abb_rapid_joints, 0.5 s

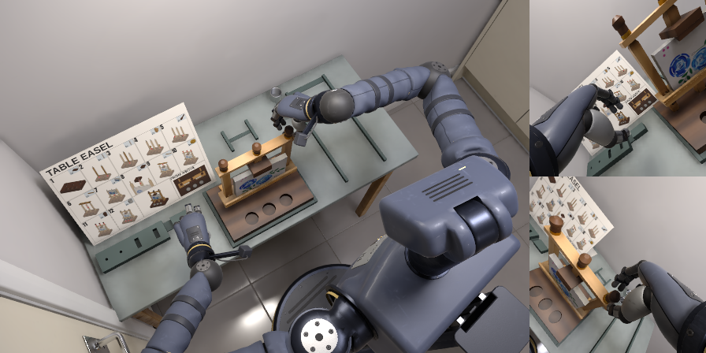R joints 66 39 -61 126 48 -96 63, 485 -105 340, -1 0 -100, 99 17 -1, 30, tips 15 24 124, 24 69 125, 6 70 126, -10 41 61, -22 40 55. L joints 79 70 -116 127 -9 -37 92, 485 212 207, 35 -14 -93, -86 35 -37, 38, tips 15 -20 124, 23 -73 126, 6 -73 125, -10 -41 66, -22 -40 59. Torso joints 766. Base. Camera 105 339 1405, 28 -27 -92, -67 -74 1
T_ROB_R: MoveAbsJ [66.3,39.3,-61.2,125.6,48.1,-95.7,62.5], vmax, fine, tool0;
T_ROB_R: g_MoveTo 30.3;
T_ROB_R: Set_thumb [15.0,23.8,124.2];
T_ROB_R: Set_index [24.1,68.7,125.2];
T_ROB_R: Set_middle [6.2,69.5,125.5];
T_ROB_R: Set_ring [-9.9,40.8,61.3];
T_ROB_R: Set_little [-22.0,40.0,54.8];
T_ROB_L: MoveAbsJ [79.0,69.8,-116.1,126.7,-8.6,-37.2,92.2], vmax, fine, tool0;
T_ROB_L: g_MoveTo 38.4;
T_ROB_L: Set_thumb [14.9,-20.0,124.4];
T_ROB_L: Set_index [23.3,-73.3,125.5];
T_ROB_L: Set_middle [6.5,-73.4,125.2];
T_ROB_L: Set_ring [-9.9,-40.6,65.7];
T_ROB_L: Set_little [-21.6,-39.5,59.3];
Set_torso [765.8];
Set_base [0.0,0.0,0.0];

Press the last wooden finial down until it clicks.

T_ROB_R: MoveAbsJ [68.4,38.9,-59.7,126.6,50.4,-98.5,62.9], vmax, fine, tool0;
T_ROB_R: Set_thumb [15.3,24.4,124.2];
T_ROB_R: Set_index [24.1,68.8,125.2];
T_ROB_R: Set_middle [6.2,69.7,125.5];
T_ROB_R: Set_ring [-9.9,40.9,65.1];
T_ROB_R: Set_little [-21.5,39.6,58.5];
T_ROB_L: g_MoveTo 38.8;
T_ROB_L: Set_ring [-9.9,-40.8,65.2];
T_ROB_L: Set_little [-21.6,-39.7,58.9];
